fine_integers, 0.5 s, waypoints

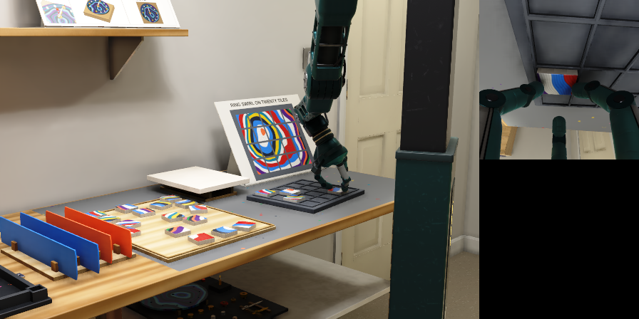R 168 -452 45, -14 -46 -88, 73 -65 22, 46, tips 0 -30 153, 23 13 153, -32 19 152. Base. Camera -217 1375 479, 35 -92 -19, -93 -36 0
16801,-45234,4526,25122,10486,-4480,4618,0,-3026,15285,2327,1343,15329,-3208,1852,15243,0,0,0

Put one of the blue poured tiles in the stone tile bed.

17074,-44744,5997,25069,10319,-4548,5802,0,-3631,15298,3074,1800,15310,-3694,2123,15244,13,1,-5
